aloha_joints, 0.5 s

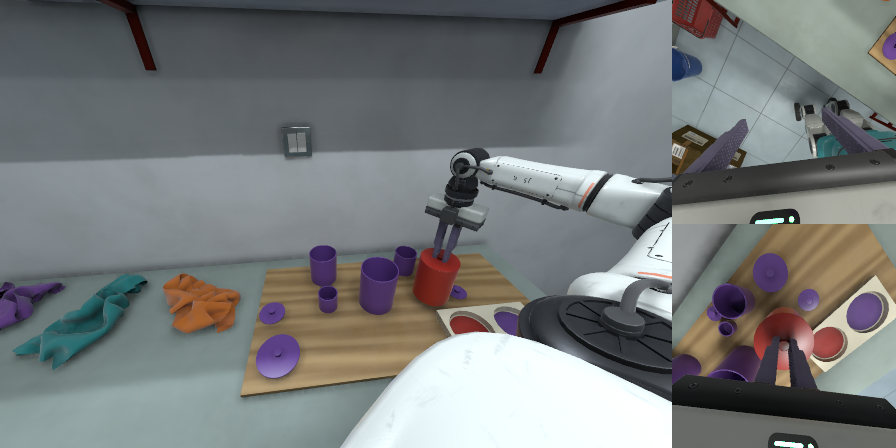R joints 75 111 -76 96 -85 89 -100, 249 -631 181, 0 0 -100, -100 7 0, 16. L joints 139 62 -98 109 125 -115 54, 330 299 411, 0 0 -100, 0 -100 0, 128. Torso joints 387. Base. Head -47 31. Camera 131 -67 579, 58 -63 -51, -74 -68 0
[2.429, 1.081, -1.709, 1.908, 2.188, -2.006, 0.938, 1.00, 1.305, 1.935, -1.320, 1.677, -1.476, 1.561, -1.749, 0.13, 0.387, 0.000, 0.000, 0.000, -0.826, 0.540]

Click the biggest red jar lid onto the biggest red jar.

[2.428, 1.083, -1.710, 1.910, 2.187, -2.004, 0.938, 1.00, 1.308, 1.927, -1.176, 1.655, -1.466, 1.706, -1.749, 0.00, 0.387, 0.000, 0.000, 0.000, -0.826, 0.540]
